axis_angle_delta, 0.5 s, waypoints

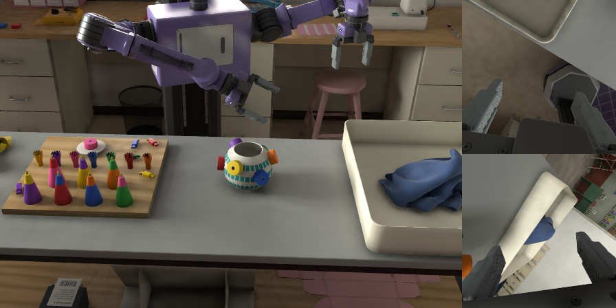R 489 100 188, 32 83 -45, -55 55 63, 94. L 442 386 271, 0 0 -100, 0 -100 0, 94. Base. Camera 1866 -440 940, -81 25 -53, 29 96 0

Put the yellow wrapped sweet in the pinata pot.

right position: 2.0 -2.2 0.5; rotation: 0.12 -0.75 0.66 53.2
left position: -0.1 0.0 0.0
base: 0.0 0.0 0.0
